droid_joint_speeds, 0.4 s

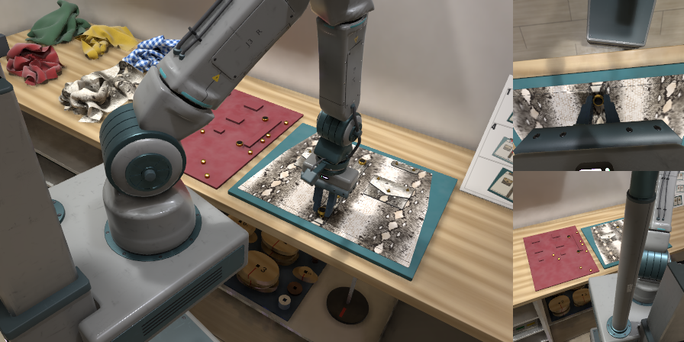R joints 25 39 9 129 -21 14 -9, 423 -113 41, 0 1 -100, -19 98 1, 19. Torso joints 522. Base. Camera -211 -485 712, 58 53 -62, 70 -72 4

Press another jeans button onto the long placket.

[-0.02, 0.03, -0.02, 0.00, -0.01, -0.04, 0.01, 1.00, 0.000, 0.000, 0.000, 0.000]
